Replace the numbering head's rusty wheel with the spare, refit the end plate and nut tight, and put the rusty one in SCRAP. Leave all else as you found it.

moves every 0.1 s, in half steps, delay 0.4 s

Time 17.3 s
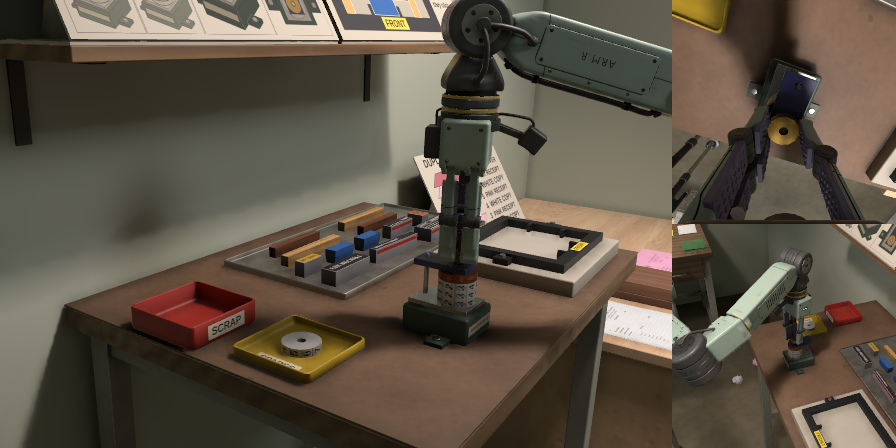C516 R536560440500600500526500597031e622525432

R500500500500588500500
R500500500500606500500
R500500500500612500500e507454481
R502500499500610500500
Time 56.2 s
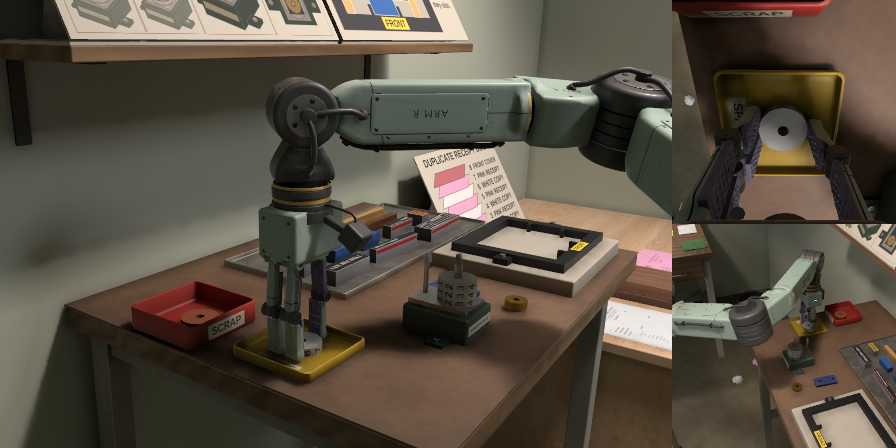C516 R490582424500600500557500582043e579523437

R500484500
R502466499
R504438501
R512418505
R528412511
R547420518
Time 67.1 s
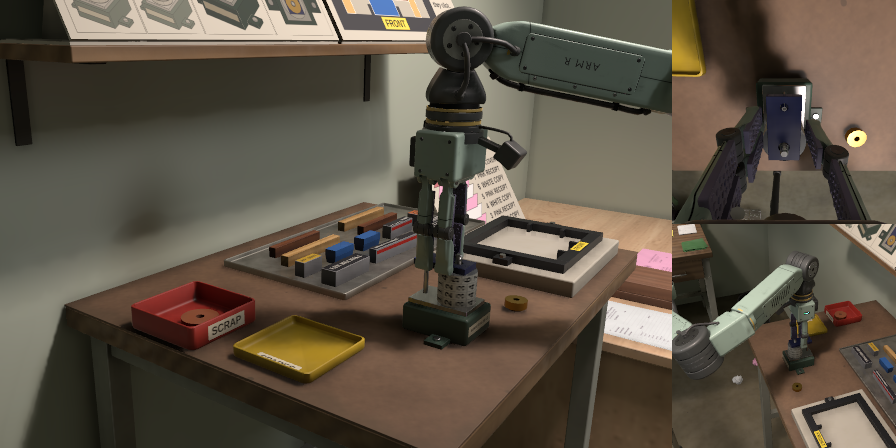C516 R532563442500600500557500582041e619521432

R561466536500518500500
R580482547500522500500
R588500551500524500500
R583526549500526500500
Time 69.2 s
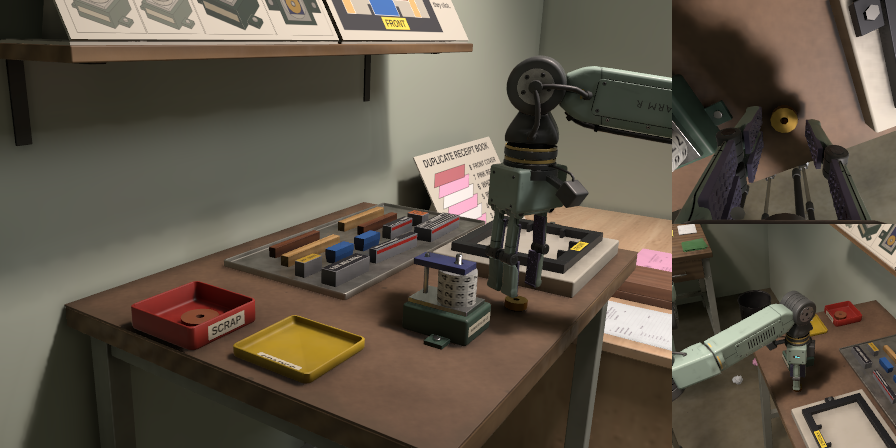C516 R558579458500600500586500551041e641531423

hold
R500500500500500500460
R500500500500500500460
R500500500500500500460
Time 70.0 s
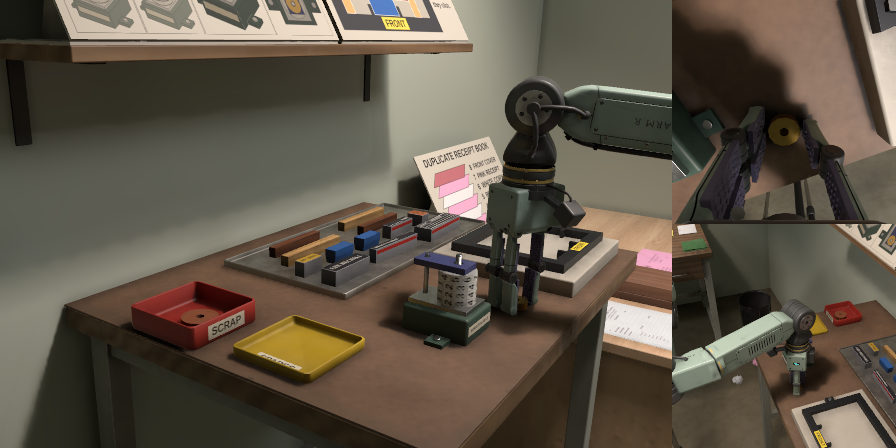C516 R558583458500600500586500551029e641531423

hold
hold
hold
R500484500
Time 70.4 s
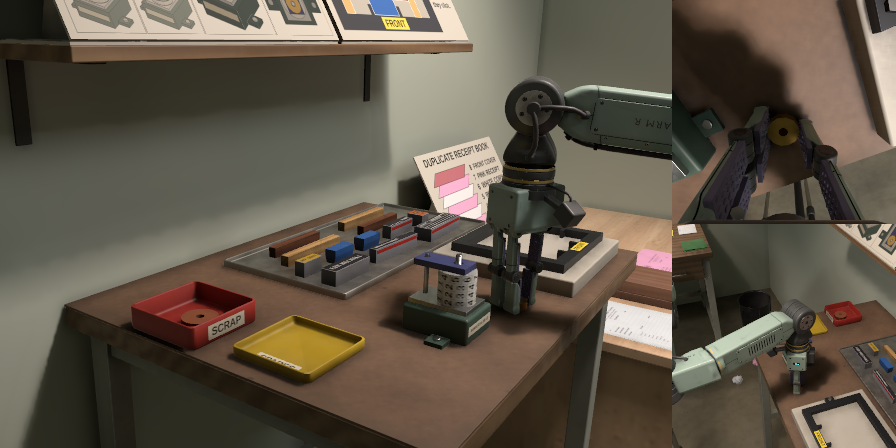C516 R558583458500600500586500551027e641531423

R500464500
R500432500500492500500
R497408497498482501500
R486396487499476498500
R468400476499474498500
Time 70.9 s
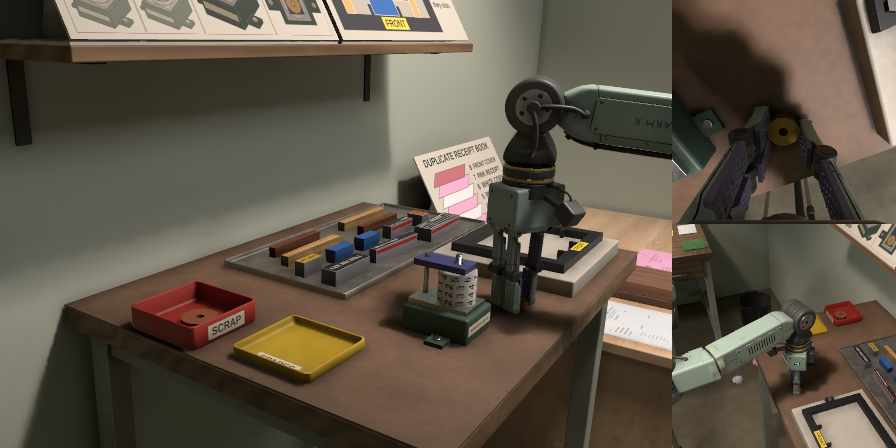C516 R558580458500600500586500551027e641530422

R444430458500474500500
R425462443500474500500
R419488436500472500500
R426502440498474501500e447486520
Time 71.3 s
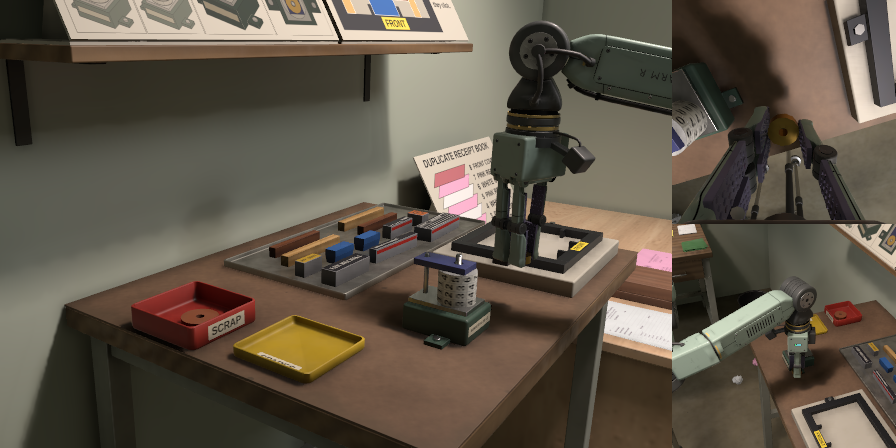C516 R556561456500600500578500562027e637520423

R448510459498476501500e463498515
R473512479500480500500
R490510493501486502500
hold
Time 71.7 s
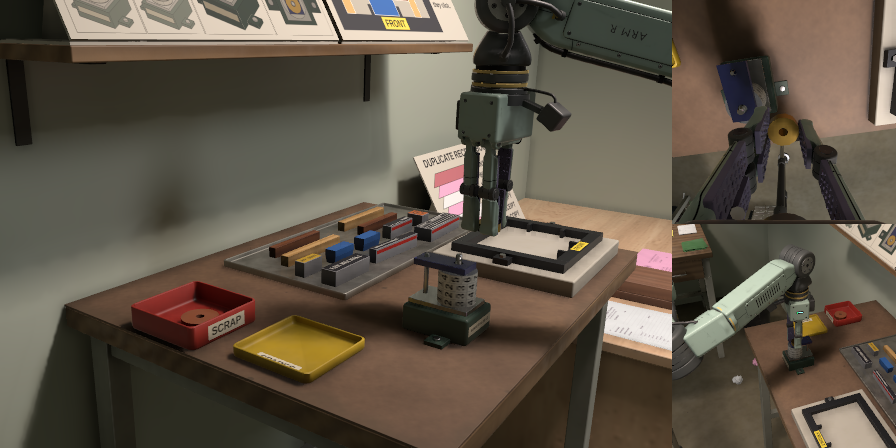C516 R541553444500600500564500577027e625516428

R500500500
hold
hold
R500506500
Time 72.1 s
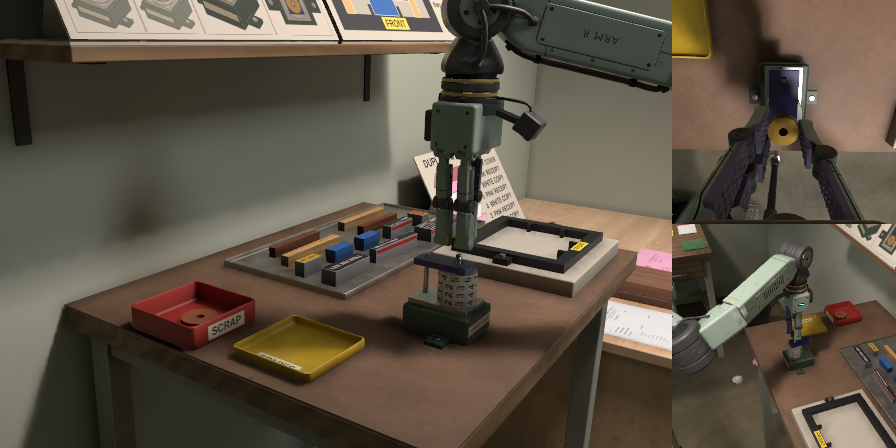C516 R535556440500600500554500584027e622517429

R500512500
R500516500
R500514500
R500512500
R500508500
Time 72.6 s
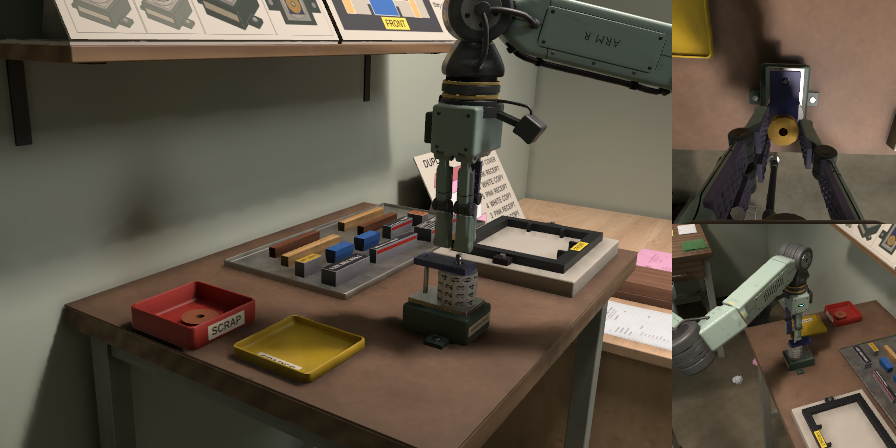C516 R535557440500600500554500584027e623518429

hold
hold
R500502500498544501500
R500502500498588501500
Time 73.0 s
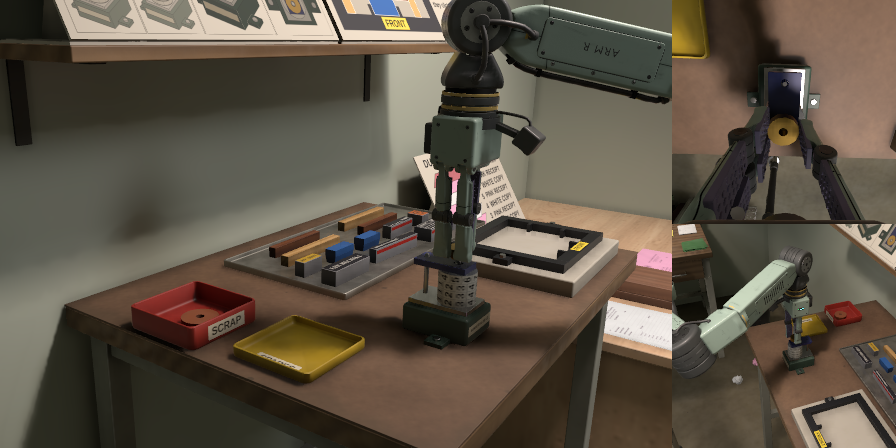C516 R535559440500600500554500584027e623519430

R499502498500604500500e507456481
R499502498500604500500
R499502498500606500500e502472487
R499502498500604500500e501492496
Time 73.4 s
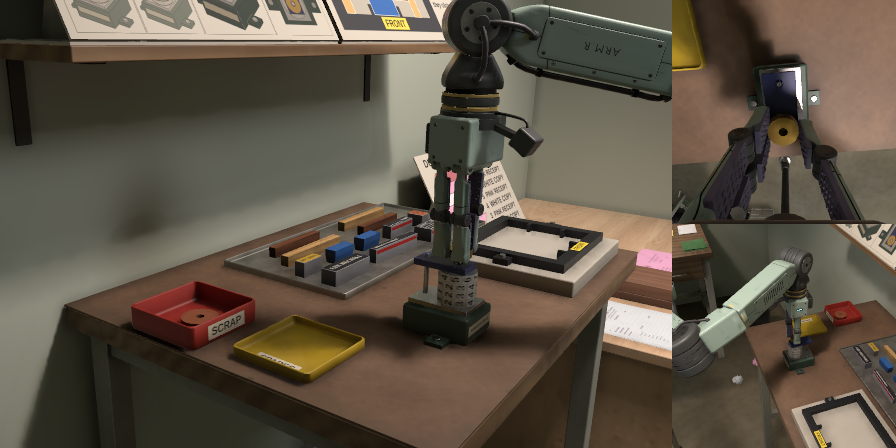C516 R536559440500600500578500563027e623516428

R499502498500604500500e500502500
R499502498500604500500e500500500
R499502498500604500500e499510504
R499502498500604500500e500500500
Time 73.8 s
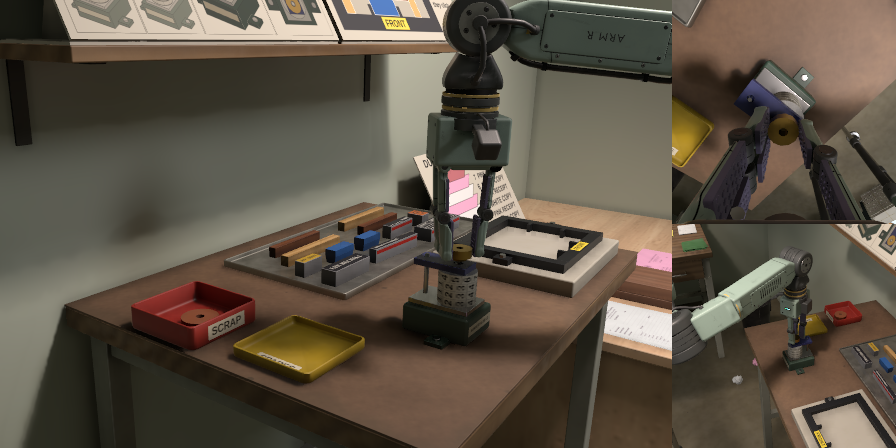C516 R536559440500600500600500490027e624510425

R499502498500604500500e501504502
R499502498500606500500e500498500
R499502498500604500500e501508504
R498502499500606500500
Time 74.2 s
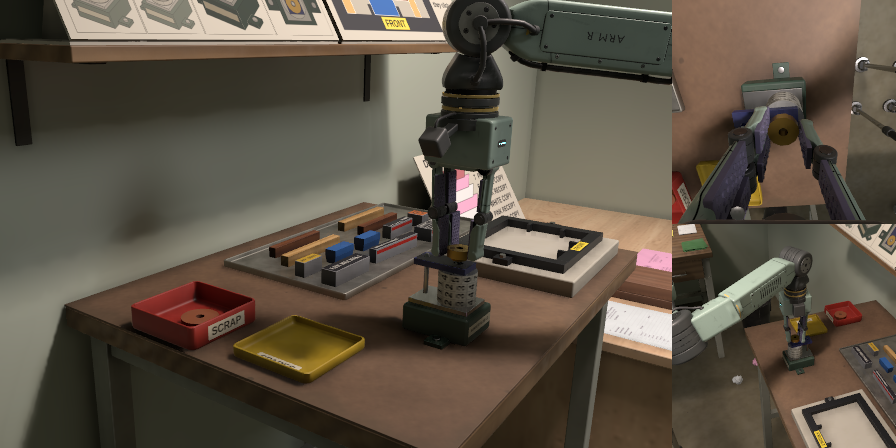C516 R536559439500600500564500423027e624510426

R498502501500604500500e501504502
R498502501500604500500e502500499
R500502500500604500500e501506502
R500502500500604500500e502500499
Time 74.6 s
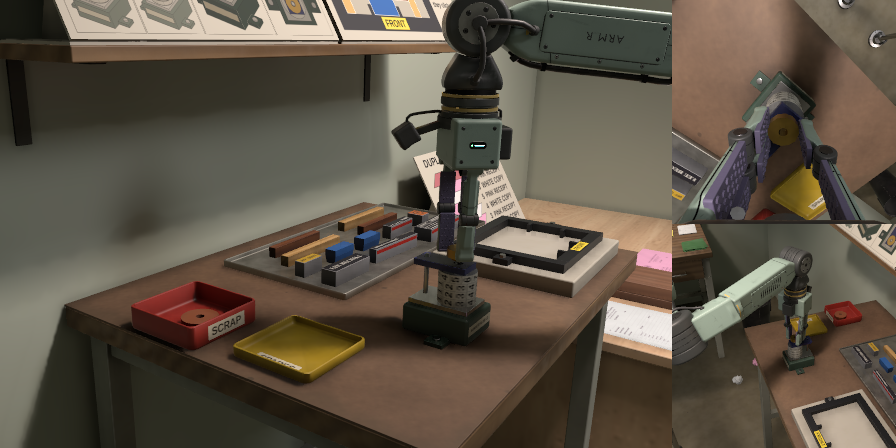C516 R535559439500600500491500400027e624510425

R500502500500604500500e501506502
R500502500500604500500e499496498
R498502501500604500500e499504502
R500502500500606500500e500498500
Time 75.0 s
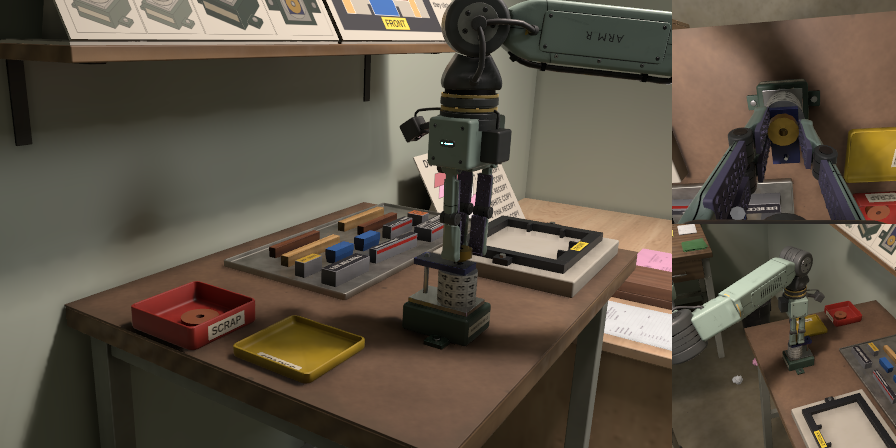C516 R535559439500600500423500436027e624510426

R500502500500606500500e501506502
R500502500500604500500e499496498
R500502500500604500500e501504502
R500502500500606500500e501496498
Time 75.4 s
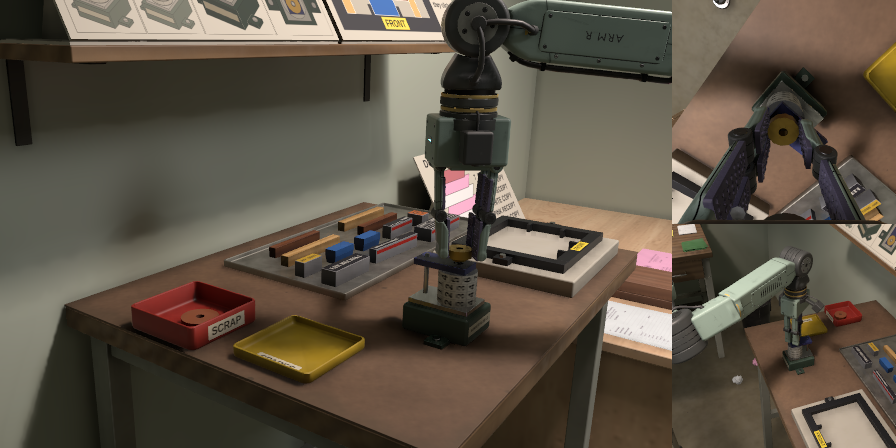C516 R535559439500600500400500508027e624510426

R500502500500604500500e502484491
R500502500500598500500e501496498
R500502500500562500500
hold
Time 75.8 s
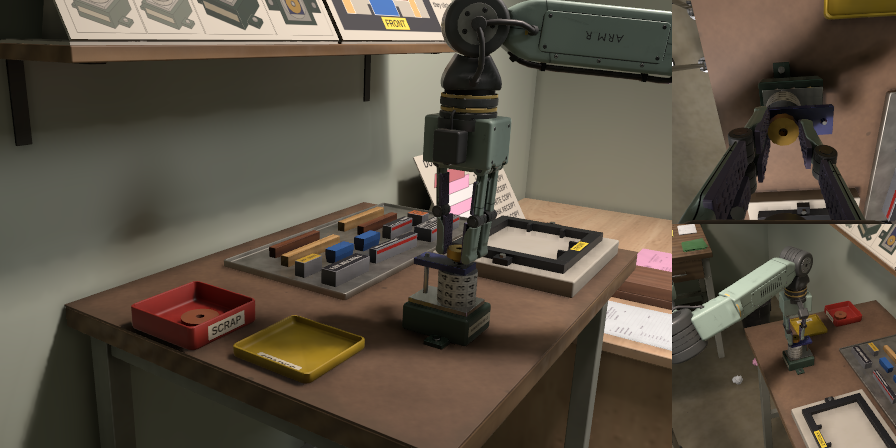C516 R535560440500600500435500576027e624510425

R500502500500504500500
hold
hold
R500502500500498500510
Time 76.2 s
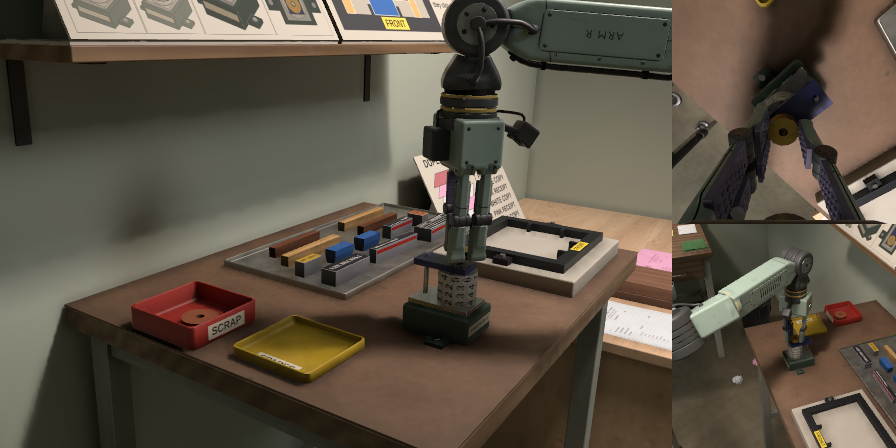C516 R535560440500600500476500597027e624508425

R500502500500498500508
hold
hold
R500500500500492500500
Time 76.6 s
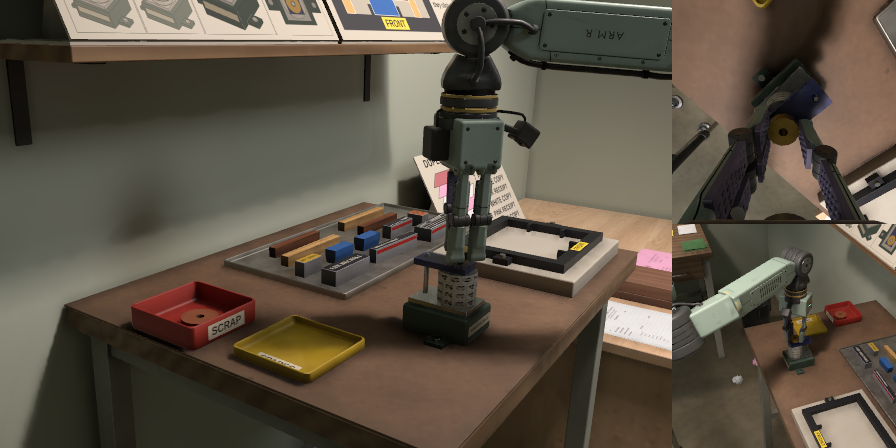C516 R535560440500600500477500597028e624508425

R500500500500454500500
R500500500500412500500e497540520
R500500500500394500500
R498500499500390500500
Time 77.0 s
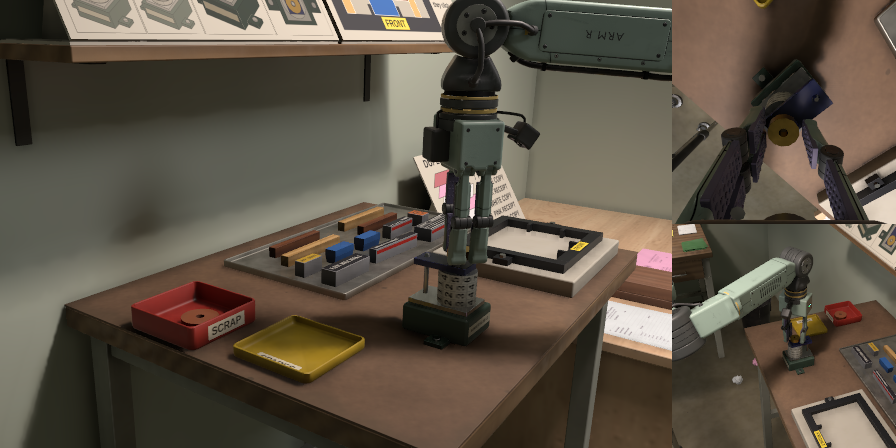C516 R535560440500600500474500597035e624509425

R498500499500390500500e495522510
R500500500500392500500e497510505
R502500499500390500500e500500500
R500500500500388500500e500500500
